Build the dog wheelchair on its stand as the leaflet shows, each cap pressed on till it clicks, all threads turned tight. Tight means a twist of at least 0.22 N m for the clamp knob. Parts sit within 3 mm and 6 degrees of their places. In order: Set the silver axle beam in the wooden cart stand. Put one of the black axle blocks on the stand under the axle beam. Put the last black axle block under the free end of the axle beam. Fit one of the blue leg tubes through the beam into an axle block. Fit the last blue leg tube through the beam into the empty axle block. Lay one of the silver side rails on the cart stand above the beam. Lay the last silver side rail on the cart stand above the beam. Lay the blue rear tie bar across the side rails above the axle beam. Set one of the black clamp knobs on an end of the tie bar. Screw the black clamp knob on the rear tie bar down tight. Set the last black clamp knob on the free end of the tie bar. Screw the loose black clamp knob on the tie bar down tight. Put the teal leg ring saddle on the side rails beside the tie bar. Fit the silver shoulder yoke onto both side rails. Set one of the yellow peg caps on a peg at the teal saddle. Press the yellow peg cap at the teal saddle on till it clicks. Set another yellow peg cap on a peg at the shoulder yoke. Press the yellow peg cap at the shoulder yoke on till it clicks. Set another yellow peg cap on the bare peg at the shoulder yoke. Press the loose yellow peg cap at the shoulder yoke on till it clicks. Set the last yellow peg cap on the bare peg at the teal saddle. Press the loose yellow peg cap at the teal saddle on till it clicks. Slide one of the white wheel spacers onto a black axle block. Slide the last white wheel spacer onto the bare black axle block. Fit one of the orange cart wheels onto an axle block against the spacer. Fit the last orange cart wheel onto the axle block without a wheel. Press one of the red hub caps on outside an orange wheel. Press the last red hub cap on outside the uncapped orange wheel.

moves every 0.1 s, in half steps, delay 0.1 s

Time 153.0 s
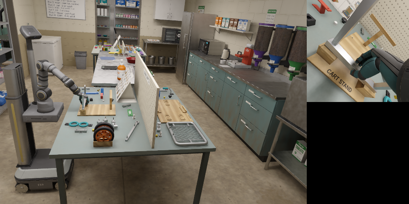C523 R370692674498600502598501520015t513525604i518552605m503552605e281623703

R500500496
hold
R503500497
R506500498
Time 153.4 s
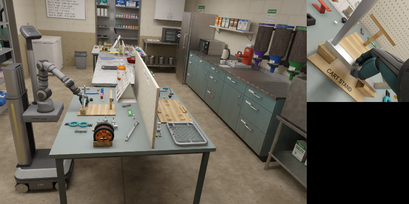C523 R370692674498600502598501520015t513525604i518552605m504552605e281623703

R506500500
R505500502
hold
R499498503
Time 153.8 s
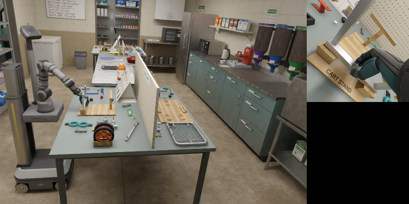C523 R370693674498600502598501520015t513525604i518552605m504552605e281623703

R499498503
R498498501t500513497m500491496
hold
hold
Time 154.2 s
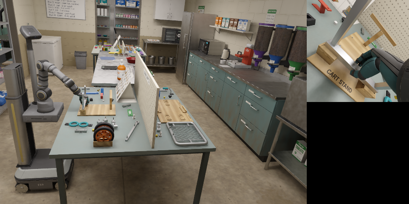C523 R370693674498600502598501520015t513524604i518552605m503552605e281623703

hold
R501498497t500515496m501492496
R501502497
R501506497
R499506498
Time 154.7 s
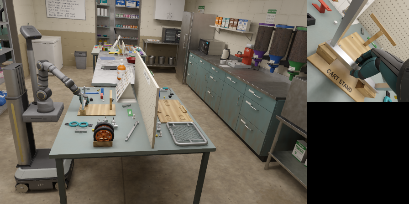C523 R370693674498600502598501520015t513524605i518552605m504551605e281623703

hold
hold
hold
R500500500t500511497i499495498m500494497
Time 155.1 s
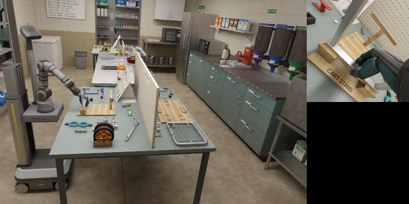C523 R370694674498600502598501520015t513524605i518552605m504552605e281623703

Rt500504499i500498499m500498499
Rt500499500i500501500m500501500
Rt500499500m500501500
Rt500498500i500502500m500501500
Rt500498500i500502500m500502500
Rt500495500i500505500m500506500
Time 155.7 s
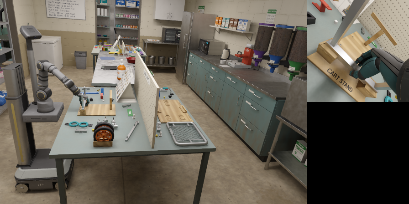C523 R370694674498600502598501520020t513522605i518555605m503554605e281623703

Rt500493500i500508501m500509500
hold
Ri500504500
hold
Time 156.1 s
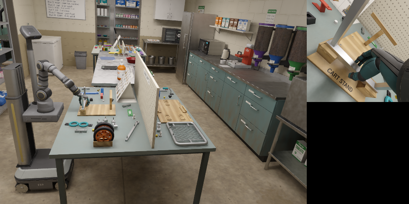C523 R370694674498600502598501520035t513515605i518563606m503563605e281623703

hold
R502496499
R501476497
R501450497
R501418497
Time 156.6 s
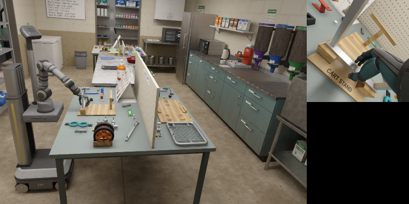C523 R370691674498600502598501520035t513515605i518563605m503563605e281623703

R502392499
R502370499
R501356502
R497354519506500500500
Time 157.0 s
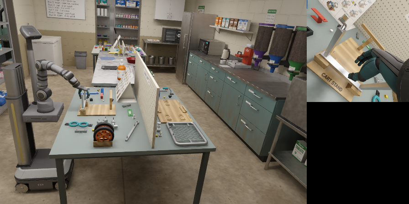C523 R370671674499600502598501520035t513515605i518563605m503563605e278623703

R493366542513500499500
R489404578526500496500
R485446610538502493500
R482478635546502492500
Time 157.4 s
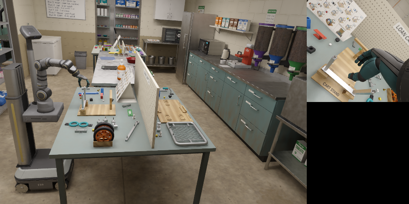C523 R369653684501599514598497520035t513515605i518563605m503563605e274623704

R481496647551502492500
R481504648553502491500
R481516642551500492500
R486552616540500492500
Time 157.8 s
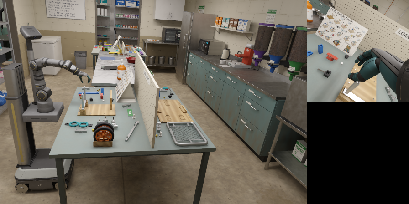C523 R366653709506591541598486516035t513515605i518563605m503563605e263624704

R490592584528500495500
R495626550516500498500
R498644522
R500644506
